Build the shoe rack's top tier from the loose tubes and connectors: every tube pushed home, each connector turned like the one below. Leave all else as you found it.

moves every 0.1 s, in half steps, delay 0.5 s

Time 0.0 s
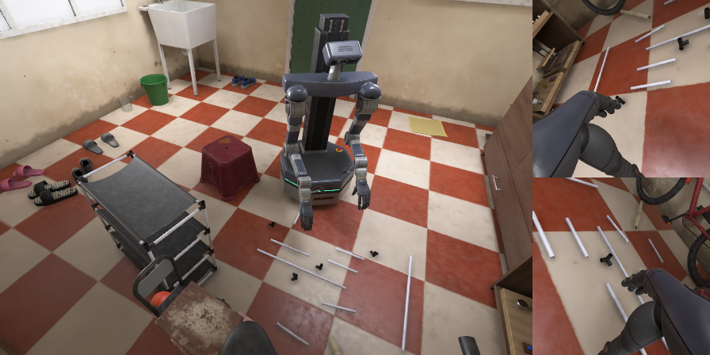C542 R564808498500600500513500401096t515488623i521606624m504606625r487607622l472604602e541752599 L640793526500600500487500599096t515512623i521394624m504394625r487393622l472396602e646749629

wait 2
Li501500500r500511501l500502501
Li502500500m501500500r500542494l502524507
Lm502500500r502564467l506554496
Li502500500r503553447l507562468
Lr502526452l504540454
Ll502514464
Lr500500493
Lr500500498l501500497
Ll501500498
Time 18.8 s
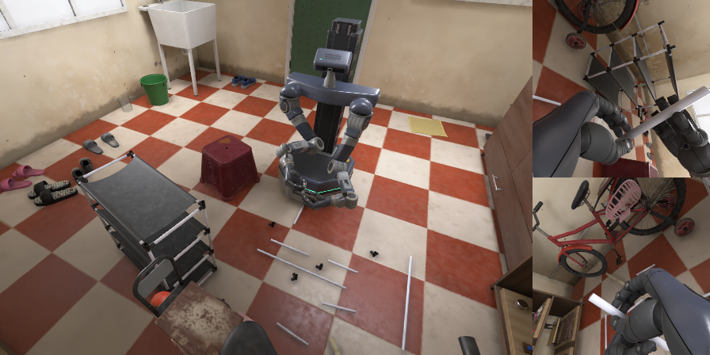C542 R549726487580517442440532427007t516536624i523558625m507558625r490540564l478539558e576737588 L554746491420484558559464572007t515466625i524444625m506444625r490457556l478459551e610756558

Rt502518494i499492497l500500498
Rt502517494m500491496r500501497l500501498
Rl500501498
hold
hold
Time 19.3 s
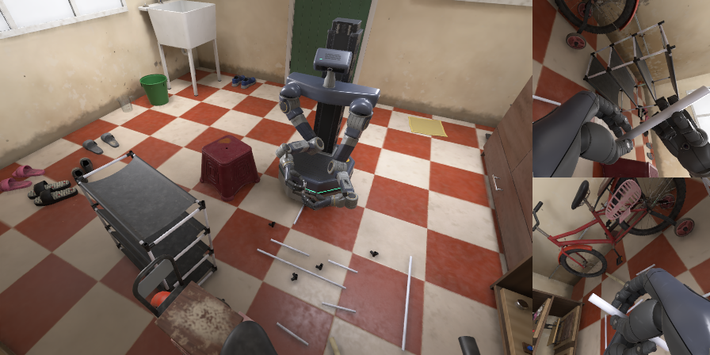C542 R549726487580517442440532427007t515536624i523558625m507557625r490540561l479540555e576737588 L554746491420484558559464572007t515466625i524444626m506444625r490457556l478459551e610756558

Rt501516494i498493497r500501499l500501499
hold
Rr500502499
Rt501517494
Rt502519493i499491497m499490495 Lt500494498i500503499m500502499
Rt502520493m499489495r499501500 Lt499500500i500501500m500501500
Lt500502500i500498500m500498500
Lt500502500i500497500m500497500
Lt500503500i500496500m500495500
Rt501518493i499492497m499490495 Lt500506499i500491500m500492500r500501502l500501501
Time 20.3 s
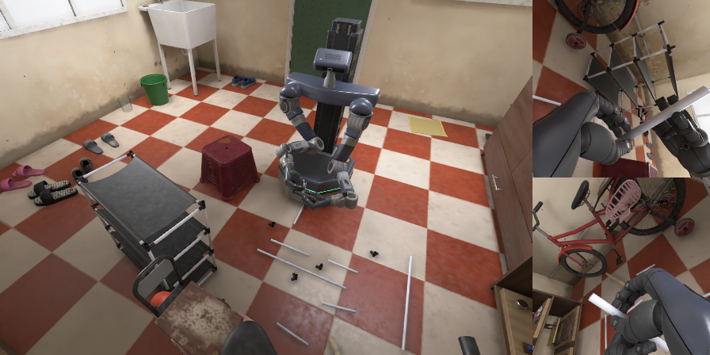C542 R549726487580517442440532427007t515535624i523558625m507557625r490542556l478542551e576737588 L554746492420484558559464572007t515466625i524444626m506444625r490457556l478459551e610756558

Rt501517494 Lt500509499i500488500m500489500r500502506l501502505
Lt500506499r500501504
Rt501516494m500491495 Lr500501503
Lr500501505l500500502
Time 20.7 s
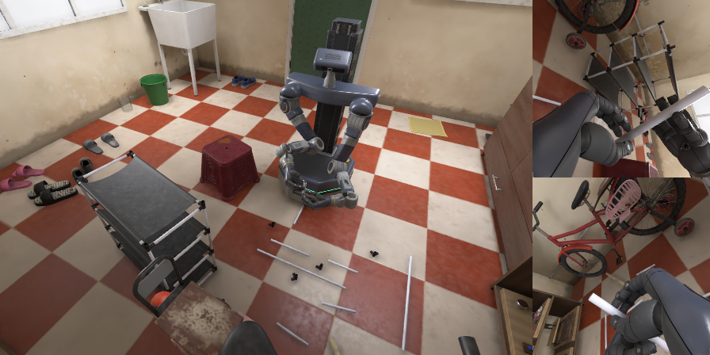C542 R549726487580517442440532427007t515536624i524558625m506557625r490543556l478542551e576737588 L554746491420484558559464572012t515469625i524442626m506442625r490457556l478459551e610756558

Ri498493498 Ll500500502
Rm499491496 Lr500500504
Rt501517494m499490496 Lr500500502l500500502
hold
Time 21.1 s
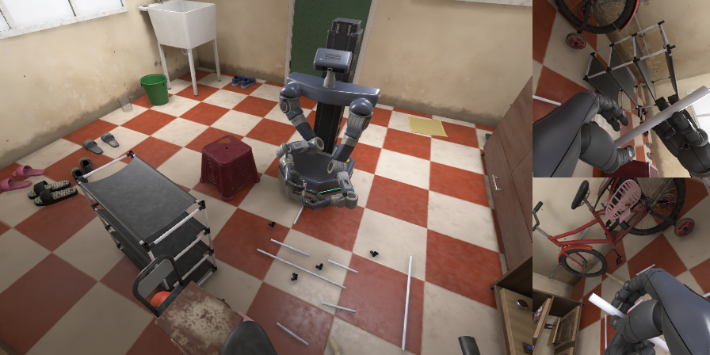C542 R549726487580517442440532427007t515536624i524558625m506557625r490543556l478542551e576737588 L554746492420484558559464572031t515477624i524431626m506431625r490459560l479461555e610756558

Lr500500501l501500502
hold
Rt501516494m499491495
hold
